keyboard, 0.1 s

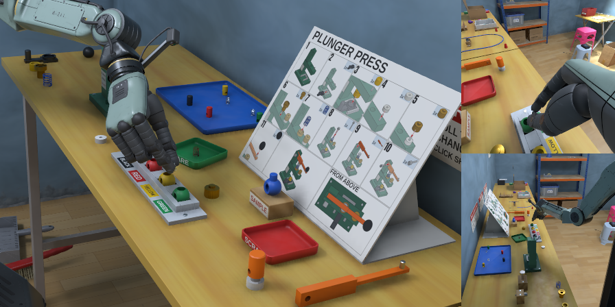R -77 538 1171, 55 82 -16, -27 0 -96, 0, tips 20 42 149, 22 67 151, 8 52 83, -13 50 74. Camera 623, 2 40 91, 100 -6 0

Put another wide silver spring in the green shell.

> d5 f8 s1 middle 0 0 1 ring 0 -1 1
